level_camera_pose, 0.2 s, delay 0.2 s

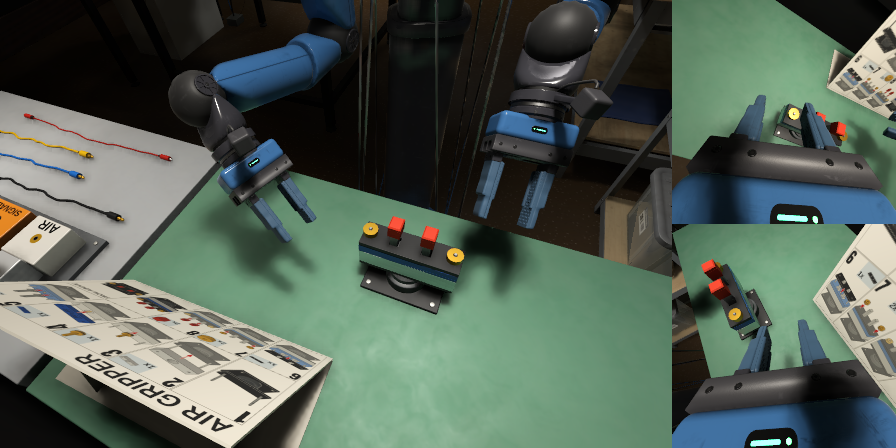R -97 423 320, 53 67 -52, -70 0 -72, 39. L 193 383 292, -28 69 -67, -96 -19 21, 50. Base. Camera 1433, -7 80 60, 100 8 0
R476606330553567448430500428039 L548596323472569433404481521050 B500500500

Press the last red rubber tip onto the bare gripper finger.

R476606330553567448430500428040 L560594315475570434404471506050
